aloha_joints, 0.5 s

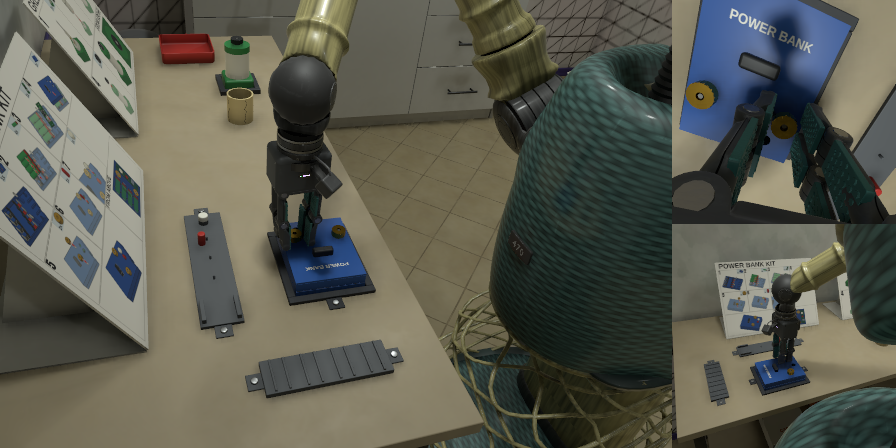R joints 151 24 37 125 -47 -53 145, 559 -86 55, 0 0 -100, 100 8 0, 26. Torso joints 401. Camera 743 566 609, -28 -73 -62, -95 29 9
[2.629, 0.424, 0.648, 2.188, -0.815, -0.924, 2.525, 0.23, 0.401]

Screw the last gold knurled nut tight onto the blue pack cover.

[2.574, 0.485, 0.722, 2.187, -0.890, -0.989, 2.213, 0.22, 0.401]
